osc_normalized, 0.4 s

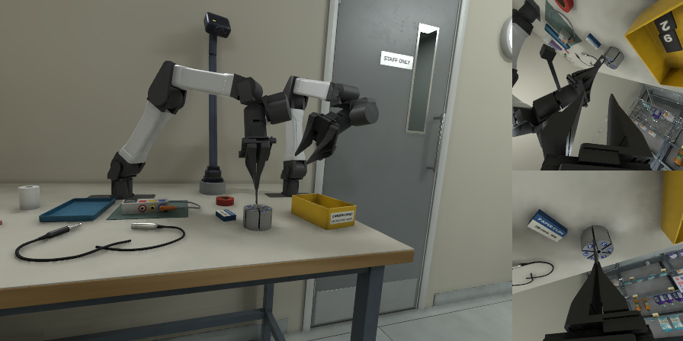R 350 71 948, 50 -4 -87, 18 98 5, 2. L 308 219 1020, 25 -84 -48, 76 48 -44, 42. Camera 931 -104 1057, -95 28 -12, 28 96 5

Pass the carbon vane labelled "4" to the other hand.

[0.013, 0.014, -0.006, 0.025, -0.022, -0.009, 1.00, 0.000, 0.000, 0.000, 0.000, 0.000, 0.000, -0.12]
